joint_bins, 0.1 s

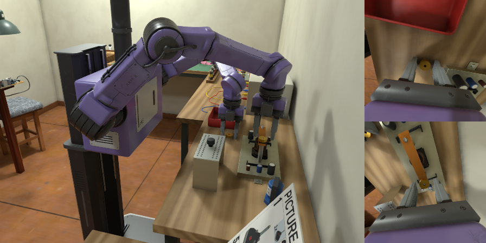R joints 143 -6 30 75 10 -84 157, 539 -30 941, -1 0 -100, 98 -17 -1, 43. L joints 120 47 62 122 78 90 132, 416 150 833, 0 0 -100, 100 2 0, 42. Torso joints 607. Base. Camera 492 -858 1329, -24 88 -41, 96 27 1

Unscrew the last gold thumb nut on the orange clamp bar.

127 128 128 129 127 130 127 116 134 128 131 125 133 135 122 114 128 128 128 128
